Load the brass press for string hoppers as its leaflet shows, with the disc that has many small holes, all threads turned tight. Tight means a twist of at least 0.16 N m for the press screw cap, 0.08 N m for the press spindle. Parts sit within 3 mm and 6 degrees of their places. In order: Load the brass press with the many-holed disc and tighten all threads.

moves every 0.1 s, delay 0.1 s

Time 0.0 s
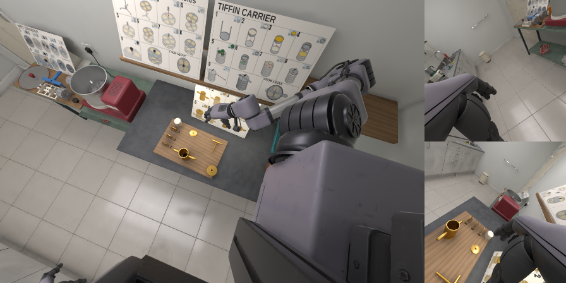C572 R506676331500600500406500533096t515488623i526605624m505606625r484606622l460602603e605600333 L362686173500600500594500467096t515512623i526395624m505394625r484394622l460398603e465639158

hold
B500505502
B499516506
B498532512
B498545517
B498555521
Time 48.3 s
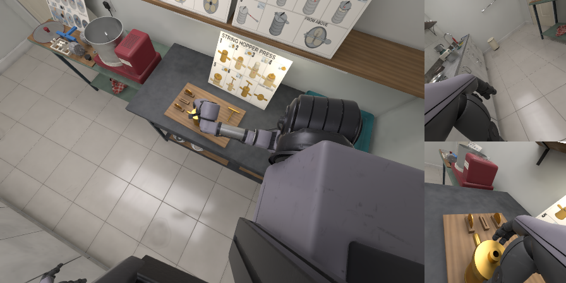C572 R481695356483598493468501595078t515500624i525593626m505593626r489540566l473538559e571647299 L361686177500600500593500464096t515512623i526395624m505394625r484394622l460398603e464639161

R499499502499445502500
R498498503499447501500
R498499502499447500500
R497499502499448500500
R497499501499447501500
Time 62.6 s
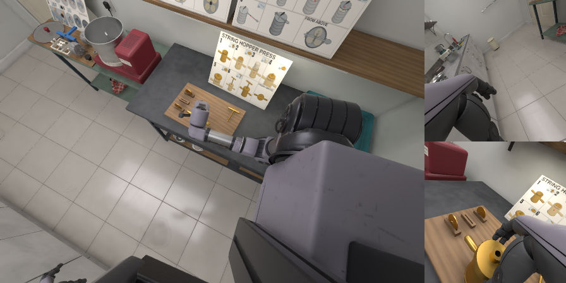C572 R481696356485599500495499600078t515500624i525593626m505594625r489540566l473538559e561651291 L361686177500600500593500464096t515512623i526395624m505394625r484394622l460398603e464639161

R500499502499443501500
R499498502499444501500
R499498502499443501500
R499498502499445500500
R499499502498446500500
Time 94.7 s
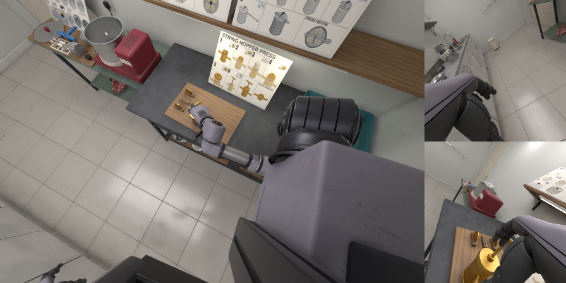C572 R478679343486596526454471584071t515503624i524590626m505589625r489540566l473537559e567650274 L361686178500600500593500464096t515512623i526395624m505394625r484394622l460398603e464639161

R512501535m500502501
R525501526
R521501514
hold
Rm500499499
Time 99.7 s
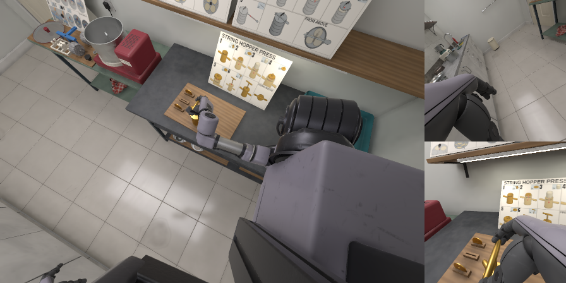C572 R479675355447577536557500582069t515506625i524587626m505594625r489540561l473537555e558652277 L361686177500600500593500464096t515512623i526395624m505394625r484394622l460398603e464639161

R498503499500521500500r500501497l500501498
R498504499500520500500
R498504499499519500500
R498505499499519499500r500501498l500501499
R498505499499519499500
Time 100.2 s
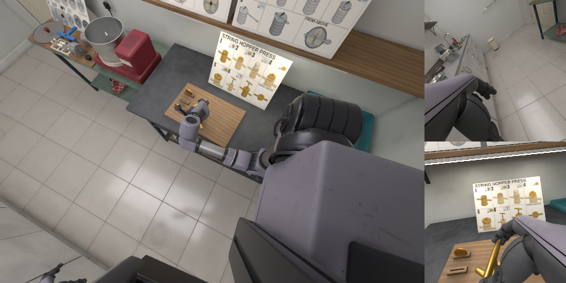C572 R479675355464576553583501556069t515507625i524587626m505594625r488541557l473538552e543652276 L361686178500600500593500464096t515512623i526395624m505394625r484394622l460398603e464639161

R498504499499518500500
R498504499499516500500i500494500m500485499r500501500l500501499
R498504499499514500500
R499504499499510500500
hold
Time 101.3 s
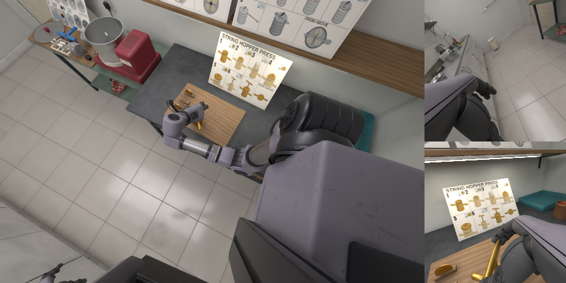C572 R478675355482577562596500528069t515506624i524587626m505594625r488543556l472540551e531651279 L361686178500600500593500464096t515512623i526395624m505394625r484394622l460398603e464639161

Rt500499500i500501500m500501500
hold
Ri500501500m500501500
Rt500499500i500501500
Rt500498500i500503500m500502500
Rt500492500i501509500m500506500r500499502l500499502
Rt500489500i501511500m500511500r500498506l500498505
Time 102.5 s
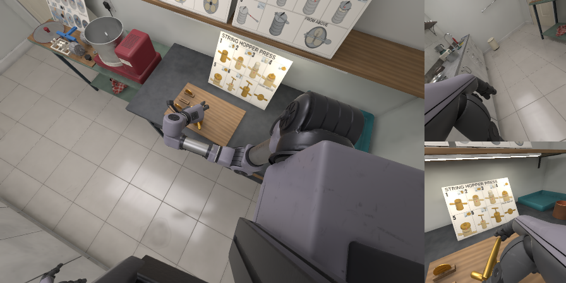C572 R478676355482577561596500527096t515492624i526604625m505605625r489540565l473537559e531651280 L361686178500600500593500464096t515512623i526395624m505394625r484394622l460398603e464639161

R500498500i500499500r500500501
R500498500
R500497500
R501494497
R502490493
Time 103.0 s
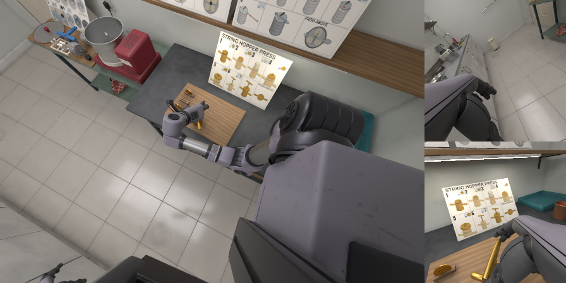C572 R478675355482577561596500527096t515492624i526602625m505603625r489540566l473537559e531651279 L361686178500600500593500464096t515512623i526395624m505394625r484394622l460398603e464639161

R506488490
R510485491
R518484496
R527482501
R534481505
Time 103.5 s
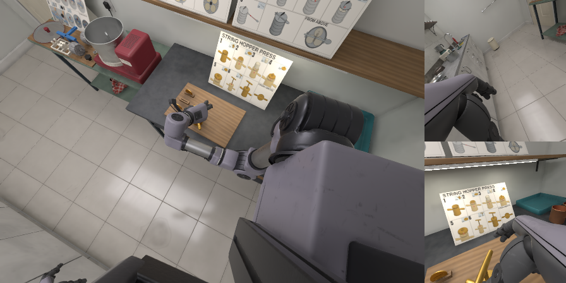C572 R484668352482577561596501528096t515492624i526602625m505603625r489540566l473537559e534651276 L361686177500600500593500464096t515512623i526395624m505394625r484394622l460398603e464639161

R535482506
R529485505
R522489504
R512495502
hold
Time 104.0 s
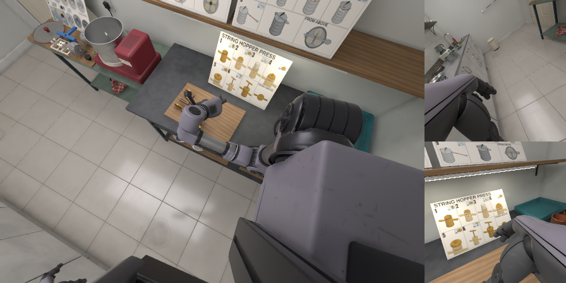C572 R499660354482577561596501528096t515492624i526602625m505603625r489540566l473537559e547653280 L361686178500600500593500464096t515512623i526395624m505394625r484394622l460398603e464639161

R500500500
hold
hold
hold
hold
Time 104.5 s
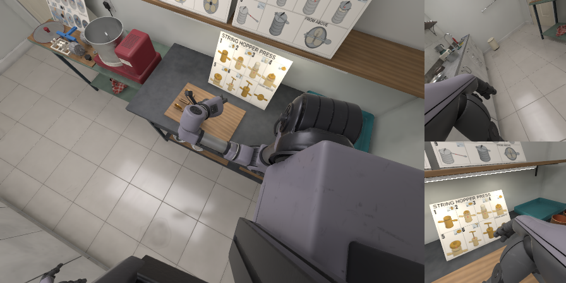C572 R500660354482577561596500527096t515492624i526602625m505603625r489540566l473537559e548653280 L361686178500600500593500464096t515512623i526395624m505394625r484394622l460398603e464639161

hold
hold
hold
hold
hold
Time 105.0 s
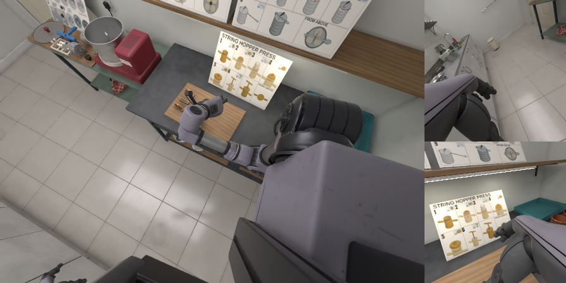C572 R500660354482577561596500527096t515492624i526602625m505603625r489540566l473537559e548653280 L361686178500600500593500464096t515512623i526395624m505394625r484394622l460398603e464639161

done
